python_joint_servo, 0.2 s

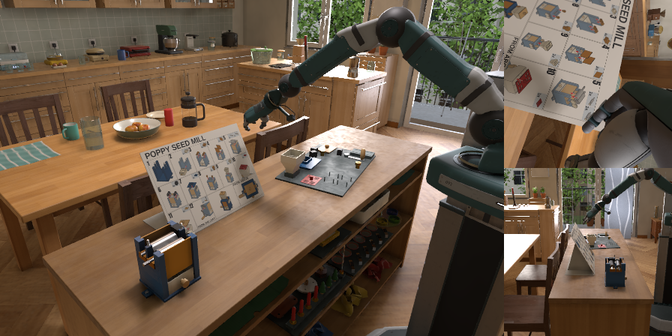R joints 69 47 81 4 -61, 299 -691 1062, -35 -57 -75, 91 -41 -12, 21, tips 15 22 125, 15 72 126, 7 43 74. Torso joints 739. Base. Camera 994 367 1474, -49 -76 -42, -84 54 1
arm.servo_j([1.207, 0.812, 1.415, 0.073, -1.073])
arm.gripper.move(0.021)
arm.move_thumb(0.015, 0.022, 0.125)
arm.move_index(0.015, 0.072, 0.126)
arm.move_middle(0.007, 0.043, 0.074)
torso.move(0.739)
base.move(0.000, 0.000, 0.000)

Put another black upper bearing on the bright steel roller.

arm.servo_j([1.225, 0.822, 1.391, 0.088, -1.112])
